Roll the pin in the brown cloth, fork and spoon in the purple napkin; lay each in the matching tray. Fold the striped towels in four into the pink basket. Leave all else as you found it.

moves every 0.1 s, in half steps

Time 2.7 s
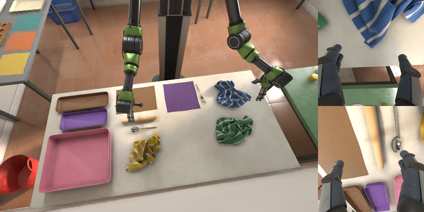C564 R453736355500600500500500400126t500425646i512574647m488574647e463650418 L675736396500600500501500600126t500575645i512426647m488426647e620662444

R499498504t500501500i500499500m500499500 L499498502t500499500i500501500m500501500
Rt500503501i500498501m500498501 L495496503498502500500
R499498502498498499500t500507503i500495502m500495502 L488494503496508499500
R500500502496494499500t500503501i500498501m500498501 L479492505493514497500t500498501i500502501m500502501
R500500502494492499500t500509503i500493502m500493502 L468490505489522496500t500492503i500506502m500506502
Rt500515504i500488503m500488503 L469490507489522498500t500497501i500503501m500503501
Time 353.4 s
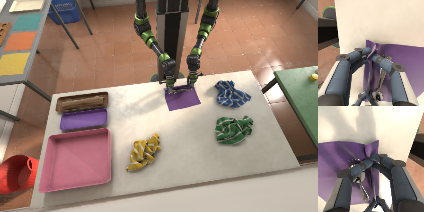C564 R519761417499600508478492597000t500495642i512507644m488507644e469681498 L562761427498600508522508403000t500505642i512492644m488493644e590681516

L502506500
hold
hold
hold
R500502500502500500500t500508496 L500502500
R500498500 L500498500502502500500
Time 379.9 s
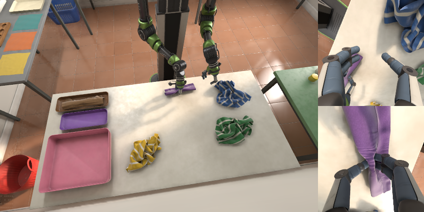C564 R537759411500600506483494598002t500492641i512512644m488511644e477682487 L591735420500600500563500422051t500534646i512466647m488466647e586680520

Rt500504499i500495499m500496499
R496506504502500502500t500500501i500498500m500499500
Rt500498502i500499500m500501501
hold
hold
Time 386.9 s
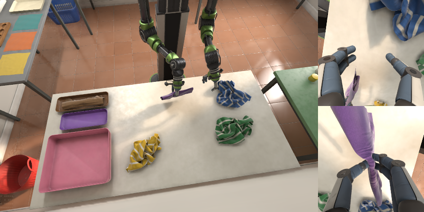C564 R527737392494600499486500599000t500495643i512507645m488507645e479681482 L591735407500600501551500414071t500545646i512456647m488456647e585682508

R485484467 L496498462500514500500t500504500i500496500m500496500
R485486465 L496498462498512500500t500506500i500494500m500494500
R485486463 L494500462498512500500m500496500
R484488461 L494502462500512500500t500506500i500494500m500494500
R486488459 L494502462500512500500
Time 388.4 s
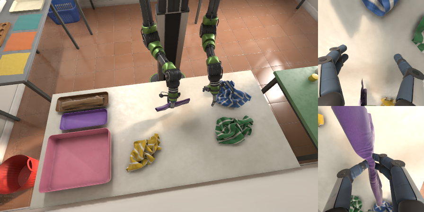C564 R518731367493600499486500599000t500495643i512507645m488507645e485678465 L588738384500600501528501404110t500564646i512437647m488438647e584680487

hold
hold
hold
hold
hold
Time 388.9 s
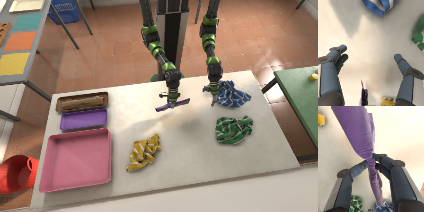C564 R518731367493600498486501599000t500495643i512507645m488507645e485678465 L588738384500600500528500404110t500564646i512437647m488438647e584680488

hold
B500499500
hold
B500498500
hold
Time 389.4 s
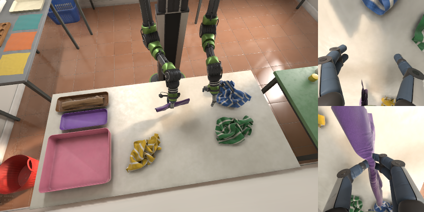C564 R517731367493600498486501599000t500495643i512507645m488507645e485678465 L587738384500600500528500404110t500564646i512437647m488438647e584680487

B500498500
B500497500
B500497500
B500497500
B500496500
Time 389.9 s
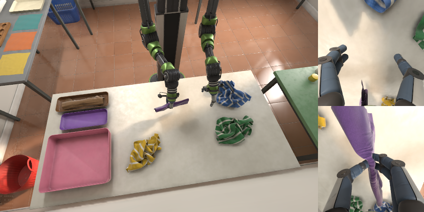C564 R516731366493600498486501599000t500495643i512507645m488507645e484678464 L586738384500600500528500404110t500564646i512437647m488438647e583680487

B500495500
B500496500
B500496500
B500495500
L500498502 B500495500
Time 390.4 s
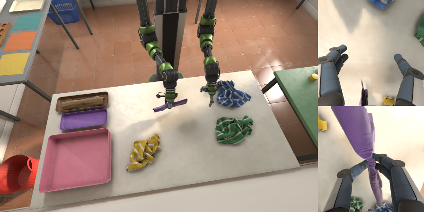C564 R513731366493600498486501599000t500495643i512507645m488507645e481678464 L583738383500600500528500404110t500564646i512437647m488438647e580680487

B500495500
B500495500
B500494500
B500494500
B500495500
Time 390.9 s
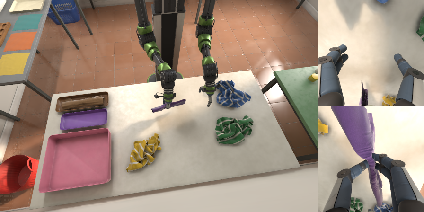C564 R510731366493600498486501599000t500495643i512507645m488507645e478678464 L580738383500600500528500404110t500564646i512437647m488438647e577680487

B500495500
B500495500
B500494500
B500495500
B500495501
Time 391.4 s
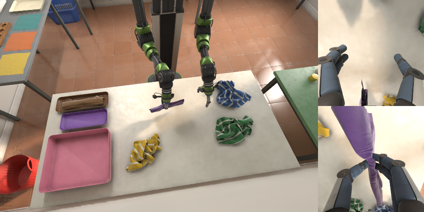C564 R508731365493600498486501599000t500495643i512507645m488507645e475678463 L577738383500600500528500404110t500564646i512437647m488438647e574680486

B500495500
B500495500
B500496500
B500496500
B500496500
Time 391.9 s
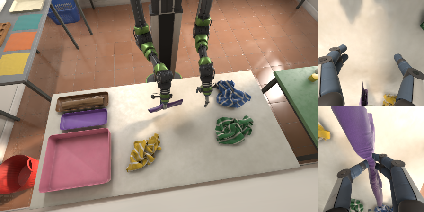C564 R505731365493600498486501599000t500495643i512507645m488507645e473678463 L575738382500600500528500404110t500564646i512437647m488438647e572680486

B500497500
B500497500
B500497500
hold
B500498500
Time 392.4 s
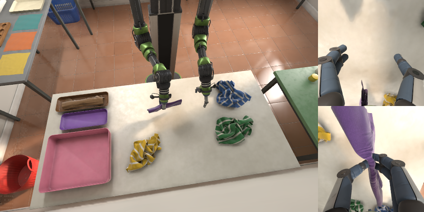C564 R504731365493600498486501599000t500495643i512507645m488507645e472678463 L574738382500600500528500404110t500564646i512437647m488438647e570680486

hold
hold
hold
hold
B500499500
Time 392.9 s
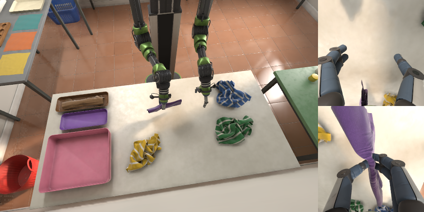C564 R504731365493600498486501599000t500495643i512507645m488507645e471678463 L573738382500600500528500404110t500564646i512437647m488438647e570680486

hold
B500499500
B500498500
hold
B500497500
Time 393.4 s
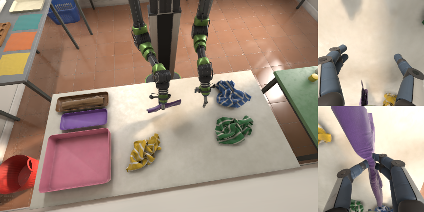C564 R503731365493600498486501599000t500495643i512507645m488507645e470678463 L573738382500600500528500404110t500564646i512437647m488438647e569680485

B500497500
B500496500
B500497500
B500496500
B500496500
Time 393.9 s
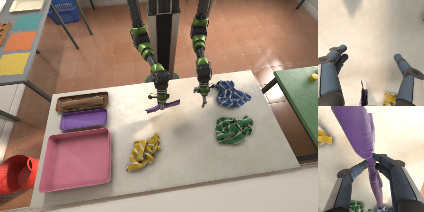C564 R501731364493600498486501599000t500495643i512507645m488507645e469678462 L571738382500600500528500404110t500564646i512437647m488438647e567680485

B500495501
B500495501
B500495500
B500495500
B500495500
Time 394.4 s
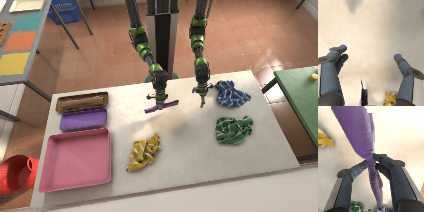C564 R498731364493600498486501599000t500495643i512507645m488507645e466678462 L568738381500600500528500404110t500564646i512437647m488438647e565680485

B500495500
B500495500
B500494500
B500494500
B500495500
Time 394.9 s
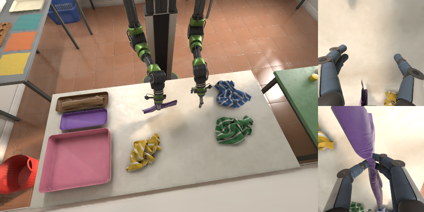C564 R495731363493600498486501599000t500495643i512507645m488507645e463678461 L565738381500600500528500404110t500564646i512437647m488438647e562680485

B500495500
B500495500
B500495500
B500495500
B500495500
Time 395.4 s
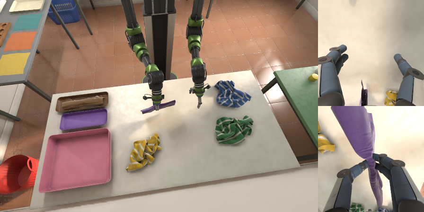C564 R493731363493600498486501599000t500495643i512507645m488507645e460678461 L563738381500600500528500404110t500564646i512437647m488438647e559680484

B500496500
B500496500
B500496500
B500496500
B500497500
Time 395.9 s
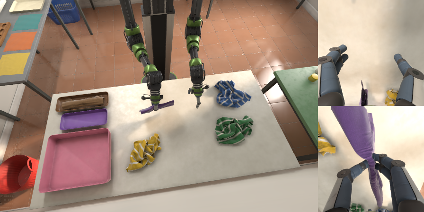C564 R491731363493600498486501599000t500495643i512507645m488507645e458678461 L561738380500600500528500404110t500564646i512437647m488438647e557680484

B500497500
hold
B500498500
hold
hold
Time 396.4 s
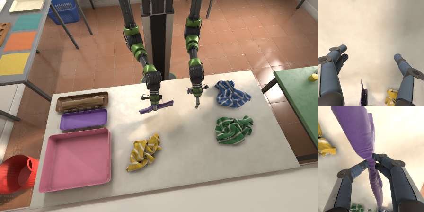C564 R490731363493600498486501599000t500495643i512507645m488507645e457678461 L559738380500600500528500404110t500564646i512437647m488438647e556680484

B500499500
hold
hold
hold
B500499500
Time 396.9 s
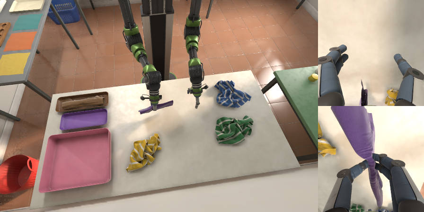C564 R489731363493600498486501599000t500495643i512507645m488507645e457678461 L559738380500600500528500404110t500564646i512437647m488438647e556680484

hold
B500498500
B500497500
B500497500
B500497500
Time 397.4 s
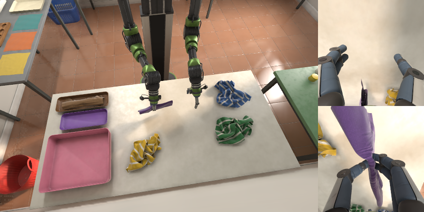C564 R488731362493600498486501599000t500495643i512507645m488507645e456678460 L558738380500600500528500404110t500564646i512437647m488438647e554680484

B500496500
B500496501
B500496501
B500496500
B500495500
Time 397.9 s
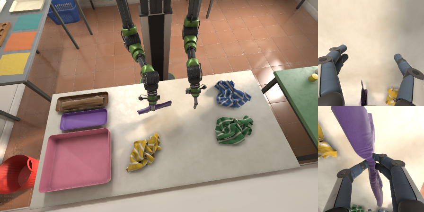C564 R486731362493600498486501599000t500495643i512507645m488507645e454678460 L556738380500600500528500404110t500564646i512437647m488438647e552680483

B500495500
B500495500
B500495500
B500494500
B500494500
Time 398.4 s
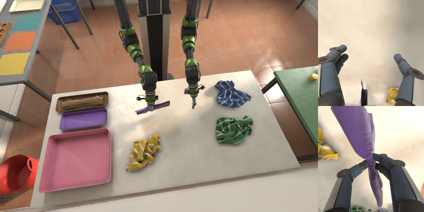C564 R483731362493600498486501599000t500495643i512507645m488507645e451678460 L553738379500600500528500404110t500564646i512437647m488438647e550680483

B500495500
B500495500
B500494500
B500494500
B500495500
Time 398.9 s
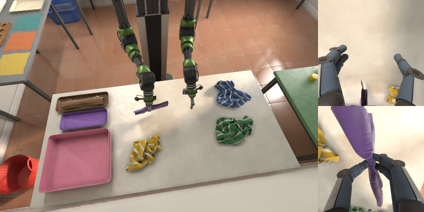C564 R480731361493600498486501599000t500495643i512507645m488507645e448678459 L550738379500600500528500404110t500564646i512437647m488438647e547680483

B500495500
B500495500
B500496500
B500496500
B500496500
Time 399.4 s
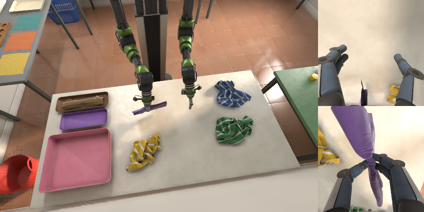C564 R478731361493600498486501599000t500495643i512507645m488507645e445678459 L548738379500600500528500404110t500564646i512437647m488438647e544680482

B500496500
B500496500
B500497500
B500497500
hold
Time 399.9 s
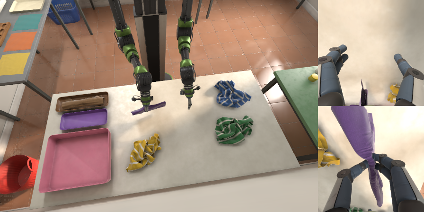C564 R476731361493600498486501599000t500495643i512507645m488507645e443678459 L546738378500600500528500404110t500564646i512437647m488438647e542680482

B500498501
hold
B500498500
hold
hold
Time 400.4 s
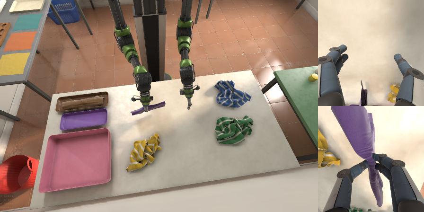C564 R476731361493600498486501599000t500495643i512507645m488507645e443678458 L545738378500600500528500404110t500564646i512437647m488438647e541680482

hold
hold
B500499500
hold
B500498500
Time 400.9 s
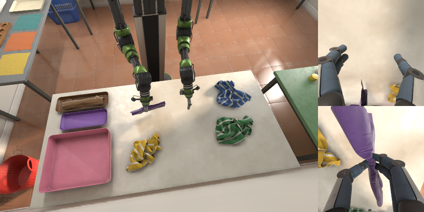C564 R475731361493600498486501599000t500495643i512507645m488507645e442678458 L545738378500600500528500404110t500564646i512437647m488438647e541680482

B500497500
B500496500
B500497500
B500497500
B500496500
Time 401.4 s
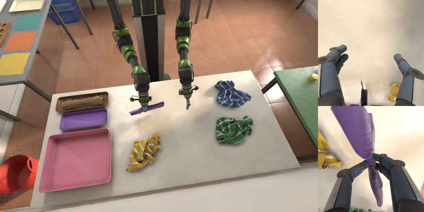C564 R473731360493600498486501599000t500495643i512507645m488507645e441678458 L543738378500600500528500404110t500564646i512437647m488438647e540680482

B500495500
B500495500
B500495500
B500495500
B500495500
